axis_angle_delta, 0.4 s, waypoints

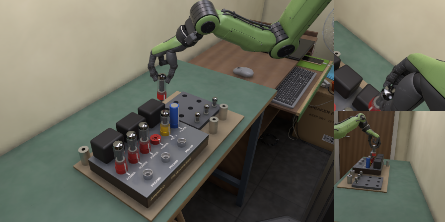R 491 -312 238, 9 4 -100, 78 -62 4, 22, tips 15 28 124, 24 65 125, 6 64 125, -10 42 56. Base. Camera 635 435 653, -17 -80 -58, -98 21 -1

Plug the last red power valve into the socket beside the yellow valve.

position: 4.1 7.3 -0.6; rotation: 0.08 0.07 0.99 14.2; gripper: 0.7; thumb: 0.1 1.6 -0.5; index: -0.1 -0.7 -0.2; middle: 0.0 -0.7 -0.3; ring: 0.0 0.0 0.0
base: 0.0 0.0 0.0
